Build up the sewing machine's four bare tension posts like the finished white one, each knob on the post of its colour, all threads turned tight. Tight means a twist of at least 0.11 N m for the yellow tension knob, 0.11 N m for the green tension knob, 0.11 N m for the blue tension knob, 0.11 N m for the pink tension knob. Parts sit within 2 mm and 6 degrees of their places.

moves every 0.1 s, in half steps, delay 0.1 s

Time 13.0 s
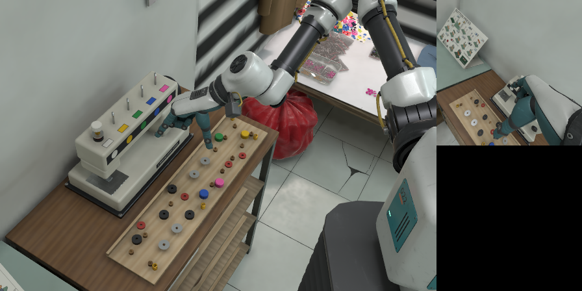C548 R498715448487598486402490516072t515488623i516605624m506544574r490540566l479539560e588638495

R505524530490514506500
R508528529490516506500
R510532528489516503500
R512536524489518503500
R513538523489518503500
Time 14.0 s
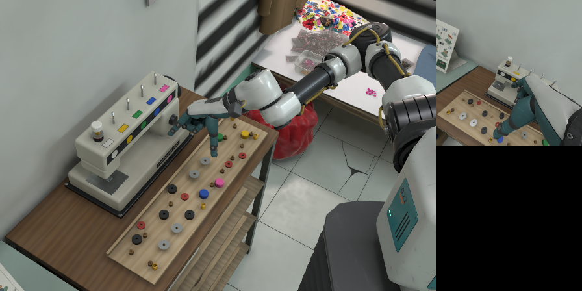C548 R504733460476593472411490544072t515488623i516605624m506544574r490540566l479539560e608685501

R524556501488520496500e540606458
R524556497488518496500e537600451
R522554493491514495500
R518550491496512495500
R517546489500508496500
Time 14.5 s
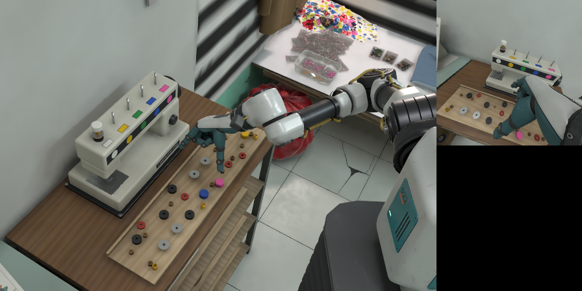C548 R509746460475591468417497556072t515488623i516605624m506544574r490540566l479539560e618709491

R515544485503504495500
R512538486508498493500
R507534486513494493500
R504528484517490493500
R503526481520486492500
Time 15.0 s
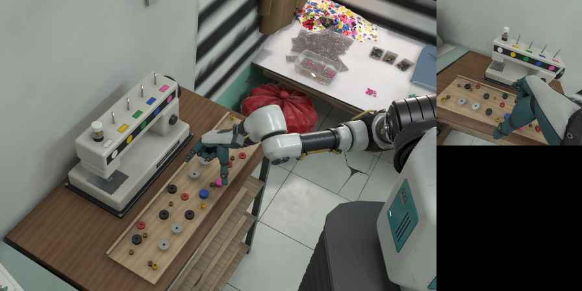C548 R513757458480594474417498556072t515488623i516605624m506544574r490540566l479539560e621732469

R499520479520484492500
R499518477521482491500
R499514477519482490500
R497512476518482491500
R497510476515482492500
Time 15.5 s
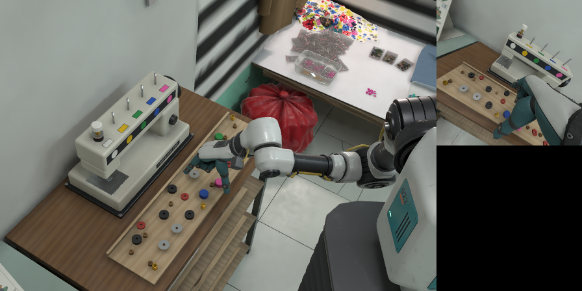C548 R513761454489598486410496544072t515488623i516605624m506544574r490540566l479539560e617742454

R498508474514482491500
R497506476513482493500
R497504476511484492500
R498502478510486494500
R499500479507488495500
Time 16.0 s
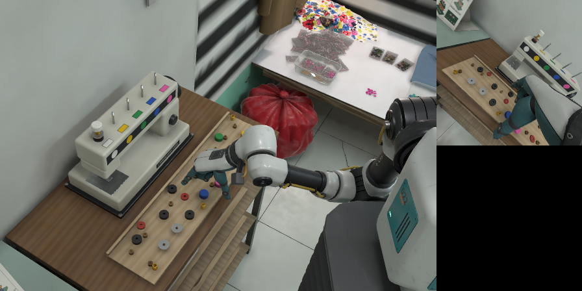C548 R513764449496600495405498531072t515488623i516605624m506544574r490540566l479539560e612747441

R499500481507490495500
R498500486505492496500
R499500488504494497500
R500500491
R500498496501498498500
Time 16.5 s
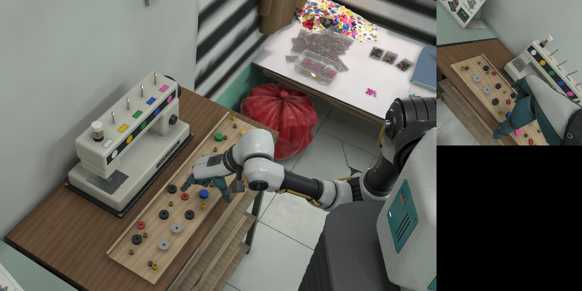C548 R513764446500600500403500524072t515488623i516605624m506544574r490540566l479539560e609749434

hold
hold
R499498497
hold
Rt500505501i499495501
R494496499t500512501i499489501
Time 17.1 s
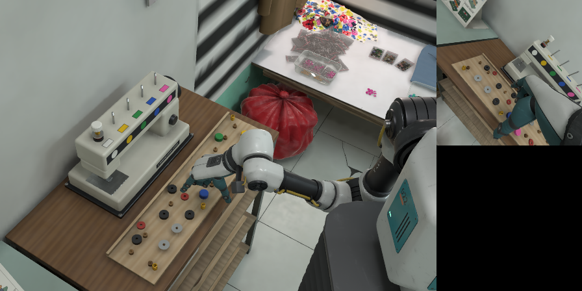C548 R513764446500600500403500523072t515488623i516605624m506544574r490540566l479539560e609749433

R485498499t500512501i500488501
R476500499502498501500t500512499i500487495
R470502498500496500500t500511493i500487488
R464504499500488500500t500513486i501487483
R459504501499482502500t500511484i501489487
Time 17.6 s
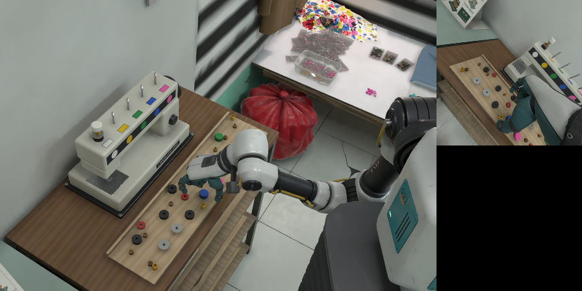C548 R509765446500600500402500522045t515505623i515586620m506544574r490540566l479539560e605749433

R458508503499478502500t501510488i501495493
R458510503500478500500t500505494i500497498
R459512501502476501500t500503498i500497500
R459514501502476501500i500499500
R460516499500478500500t501506499i501495499m500500498r500501498l500500498
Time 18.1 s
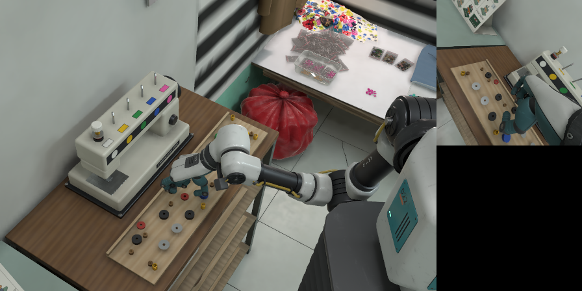C548 R499767447500600500400500505026t516518607i516575607m506544574r490540566l479539560e597747438

R462516500500478500500t500502500i500498500m500500499r500501500l500500499
R463520501500476500500t501506499i501494499m500500498r500501498l500500498
R463520501499476502500t500499500i499502501m500500501r500500501l500500501
R466524500499478502500
R469526499499478502500i499503501
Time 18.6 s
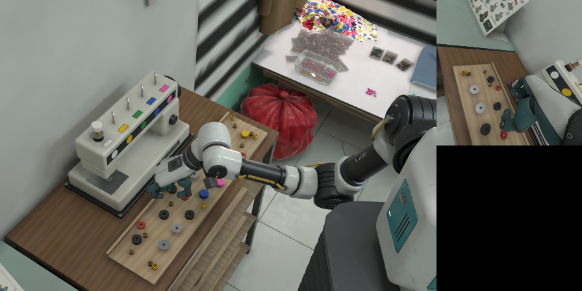C548 R490773447500600500401500485018t516523606i517570607m506544573r490541565l479539558e589745441

R473530500502478501500i500501500
R475532500502478501500
R482530500500480500500
R489526499500486500500
R496522500500492500500
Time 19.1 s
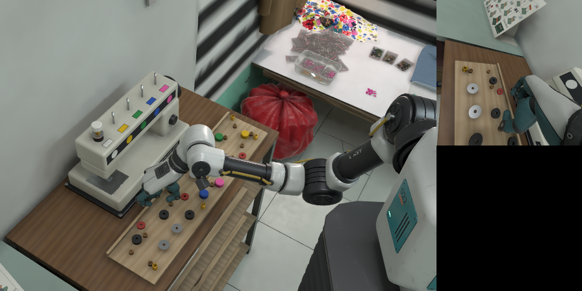C548 R483780447500600500405500468022t516521606i517573608m506544574r490540566l479539560e582742442

R498516499
R499508497
R502504496
hold
hold
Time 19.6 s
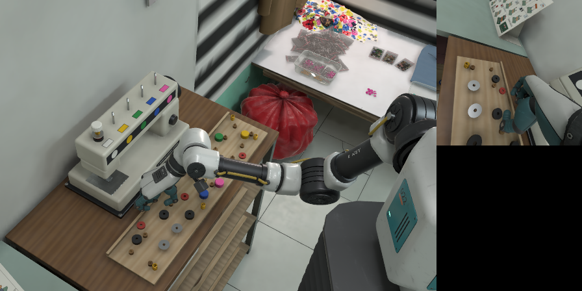C548 R482785447500600500406500465022t516521606i517573608m506544574r490540566l479539560e581742442

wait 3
R501494498
R502494496
hold
hold
R501496498
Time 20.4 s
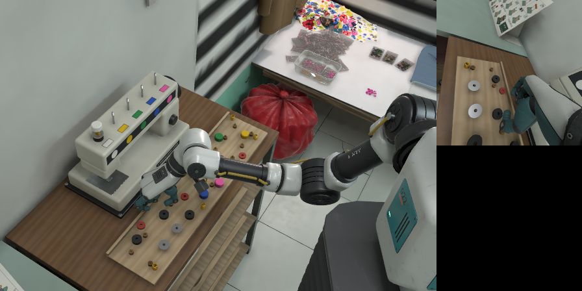C548 R482784447500600500406500465022t516521606i517573608m506544574r490540566l479539560e581742442

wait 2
R504498500
R507500504
R511502506
R512502506
R513504505
R511504506
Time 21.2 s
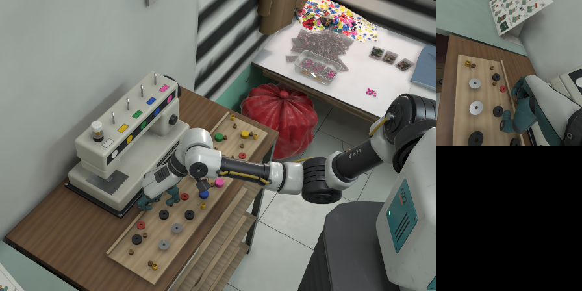C548 R483785448500600500406500465022t516521606i517573608m506544574r490540566l479539560e583742443

R509502505
R509502505
R509504505
R505506503
R503508499
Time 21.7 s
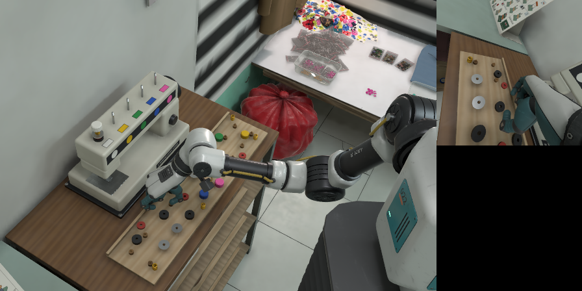C548 R486787450500600500406500465022t516521606i517573608m506544574r490540566l479539560e585743445

R501510498
R501510498
R501510498
R501510498
R501510498
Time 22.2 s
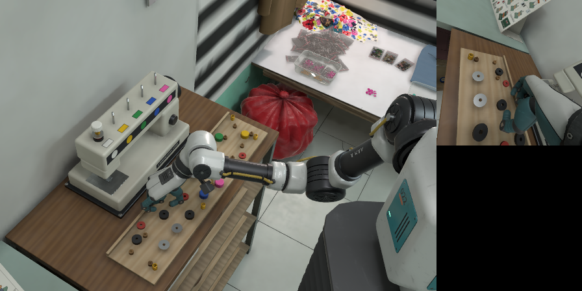C548 R486790450500600500406500465022t516521606i517573608m506544574r490540566l479539560e585743444

R501510498
R502508496
R501508498
R501510498
R501508498
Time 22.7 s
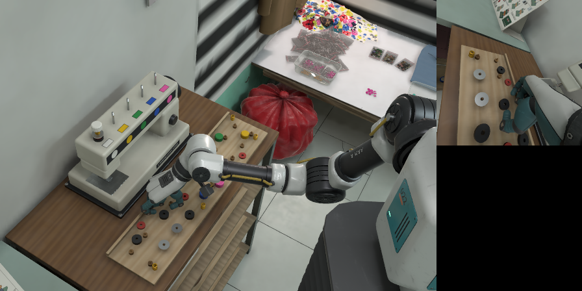C548 R486793450500600500406500465022t516521606i517573608m506544574r490540566l479539560e585743443

R501506498
R501504498
R501504498
R502502496
R503502499
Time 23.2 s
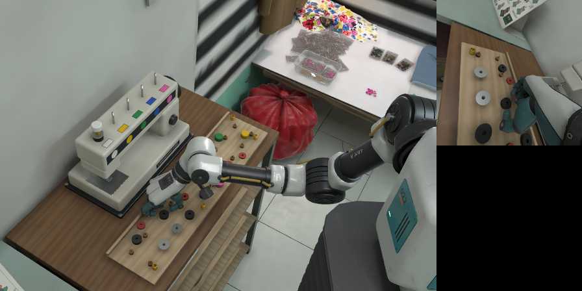C548 R486795450500600500406500465022t516521606i517573608m506544574r490540566l479539560e585743443

R503504499
R503504499
R501504498
R501502498
R501502498
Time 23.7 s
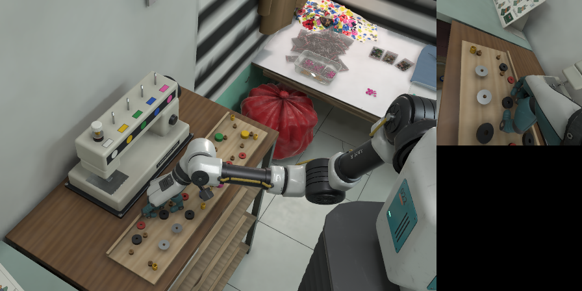C548 R486797450500600500406500465022t516521606i517573608m506544574r490540566l479539560e585743443

R501502498
R501504498
R501504498
R501504498
R501496498
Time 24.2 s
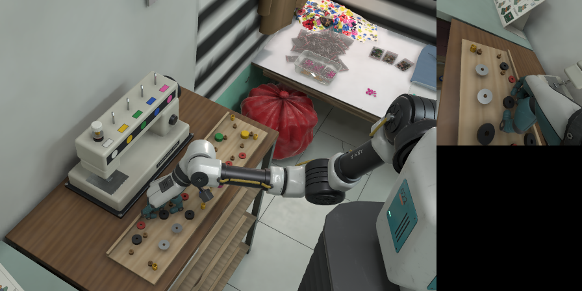C548 R486798450500600500406500465022t516521606i517573607m506544574r490540566l479539560e585743442

hold
hold
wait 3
R503496499t501505500i500496500
R503494499
Ri501495500
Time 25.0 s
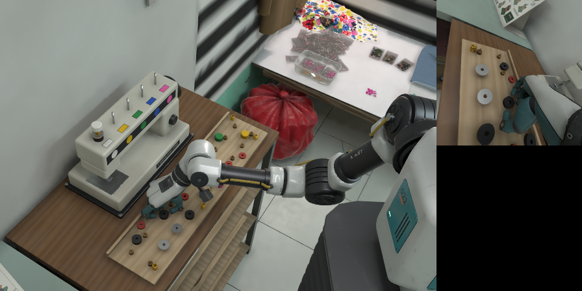C548 R486798450500600500406500465022t516522606i517572607m506544574r490540566l479539560e585743442

Ri500495500
Rt500501500i500495500
Rt500501500i500495500
Rt500503500i500495500
Rt500502500i500498500
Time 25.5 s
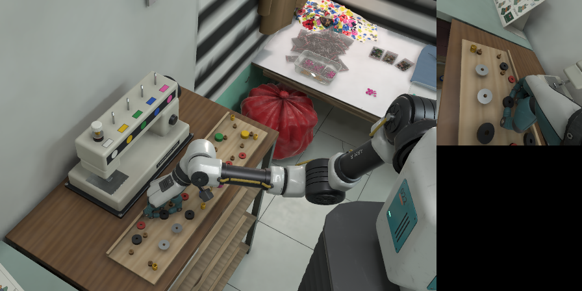C548 R486797450500600500406500465013t517526606i517565608m506544574r490540566l479539560e585743442

Ri500499499l500500499
R501494498t501503499i501496498m500500497r500500497l500500497
R501486498l501500497
R500472500t500504498i501494498m500500497r500500497
R500452500t500504498m500500497r500500497l501501498
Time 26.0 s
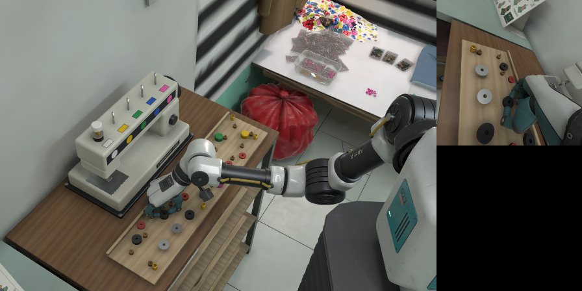C548 R486797450500600500406500465011t518528606i518564608m506544572r490540564l478539557e585743443

R499430502499506502500m500500497l501501498
R500410504499514502500m500500497r500500497l500500498
R497392510500526500500m500500497r500500497l500500498
R494380515501534498500
R490374520500538500500m500500497r500501497l500501498
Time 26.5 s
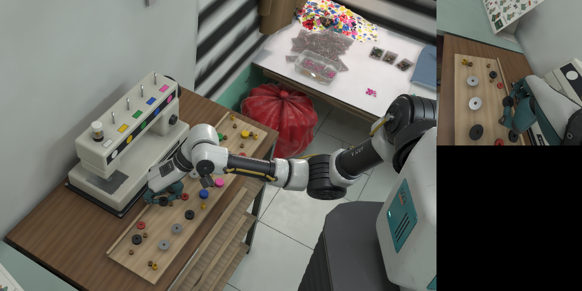C548 R486780452500600500404499473011t518528606i518564608m506544567r490540560l479540554e586742446

R486374527500540500500
R480376535500540500500m500500497l500501498
R473380542500540500500
R465386549500540500500m500501498r499501499
R457394557501540498500
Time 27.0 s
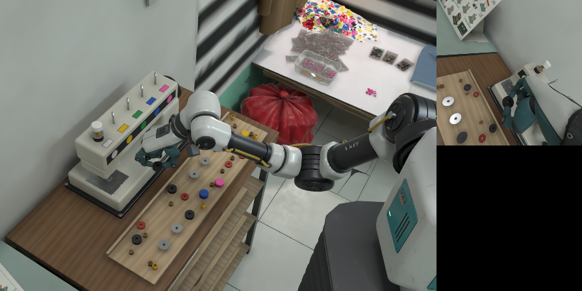C548 R480749460499600500400499508011t518528607i518564608m506544563r490541557l478541552e573736450

R445406566501540498500
R433422571501540498500t499504498r500501499l500501499
R424442573500538500500
R418466570502536501500
R423484561502530501500
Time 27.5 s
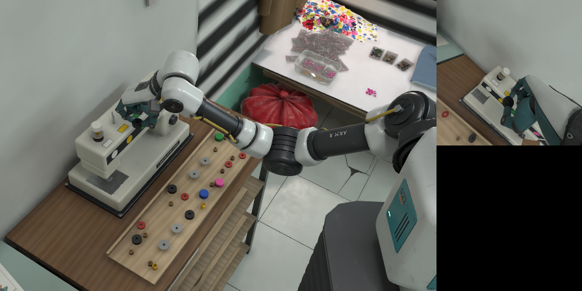C548 R467731475500600499407501537011t517529607i518564608m506545562r490542556l478542551e556724450

R434498549502520501500
R449504532502510501500
R467506519
R482506509
R495506502
